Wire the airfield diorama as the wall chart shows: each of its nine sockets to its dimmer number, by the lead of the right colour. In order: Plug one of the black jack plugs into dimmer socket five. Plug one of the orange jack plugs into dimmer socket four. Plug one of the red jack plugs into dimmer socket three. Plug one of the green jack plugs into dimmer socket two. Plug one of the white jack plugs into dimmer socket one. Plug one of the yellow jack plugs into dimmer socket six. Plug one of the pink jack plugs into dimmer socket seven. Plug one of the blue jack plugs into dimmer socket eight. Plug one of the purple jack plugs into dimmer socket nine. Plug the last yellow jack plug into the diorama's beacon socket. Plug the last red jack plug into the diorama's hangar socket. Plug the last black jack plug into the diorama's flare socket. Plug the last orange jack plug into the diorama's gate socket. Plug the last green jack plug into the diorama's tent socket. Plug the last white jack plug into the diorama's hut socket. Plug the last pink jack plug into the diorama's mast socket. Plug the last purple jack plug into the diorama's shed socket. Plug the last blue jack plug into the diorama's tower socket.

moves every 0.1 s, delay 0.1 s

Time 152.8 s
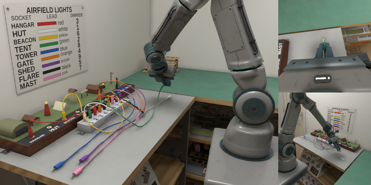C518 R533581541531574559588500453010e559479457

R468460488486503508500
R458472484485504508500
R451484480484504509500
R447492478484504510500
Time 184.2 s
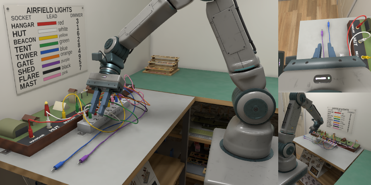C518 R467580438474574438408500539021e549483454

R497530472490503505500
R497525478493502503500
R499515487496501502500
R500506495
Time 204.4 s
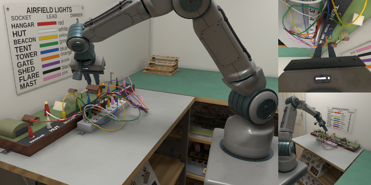C518 R460566491505578562400500509021e534492431

R526478488
R520484491
R510492496
hold
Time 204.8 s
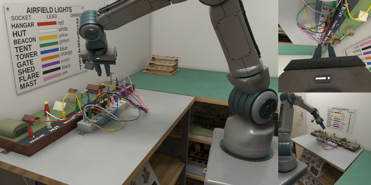C518 R470557486505578562400500509021e547484431

R499500500
hold
hold
hold
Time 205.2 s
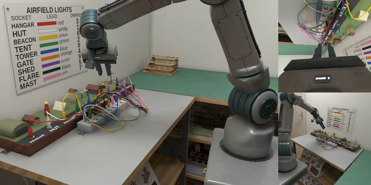C518 R470557486506578562400500509021e548484431

hold
hold
hold
hold
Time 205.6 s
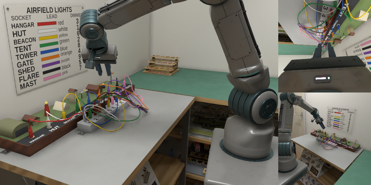C518 R470557486506578562400500509021e548484431

hold
hold
hold
hold
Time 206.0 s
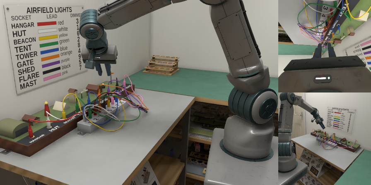C518 R470557486506578562400500509021e548484431

done
